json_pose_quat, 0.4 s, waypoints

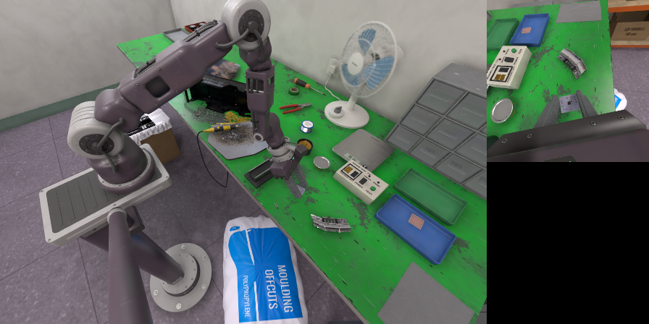R 516 -243 61, 19 -54 -82, -95 -32 0, 40. Camera 156 -400 631, 38 50 -78, 79 -61 0
{"arm": {"position": [0.516, -0.243, 0.061], "rotation": [0.173, 0.776, -0.556, 0.243], "gripper": 0.040}}

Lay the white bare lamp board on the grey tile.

{"arm": {"position": [0.549, -0.167, 0.105], "rotation": [0.144, 0.834, -0.463, 0.262], "gripper": 0.036}}
